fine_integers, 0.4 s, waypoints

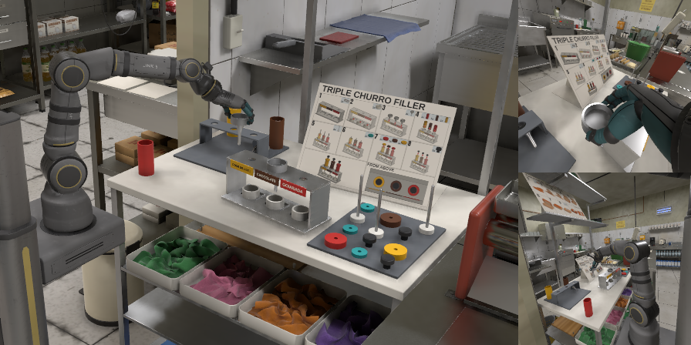R 496 -244 209, 53 12 -84, 22 -97 0, 48, tips 13 9 105, 17 70 105, 3 70 105. Base. Camera -1011 -1387 890, 74 53 -41, 59 -81 3
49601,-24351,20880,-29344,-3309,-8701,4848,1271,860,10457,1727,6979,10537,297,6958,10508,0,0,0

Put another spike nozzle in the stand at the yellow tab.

43782,-32819,23877,-29191,-3395,-8992,3395,1350,2548,10268,1686,5742,10426,329,6381,10427,-1,-20,1
